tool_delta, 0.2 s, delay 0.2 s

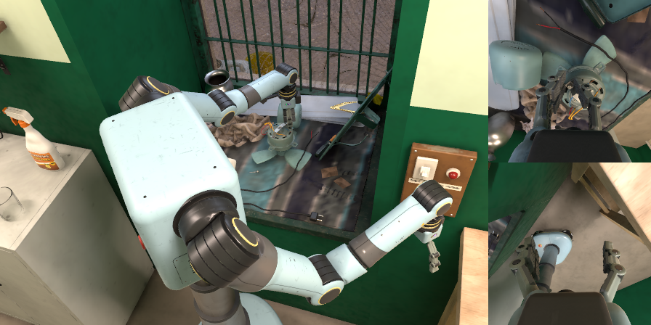R 325 1094 636, 0 100 0, 43 0 -90, 104. L 30 1207 1302, 1 100 1, -1 1 -100, 16. Camera 1342, -9 73 67, 99 12 0

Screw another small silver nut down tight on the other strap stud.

R500500500 L497493501500499424500
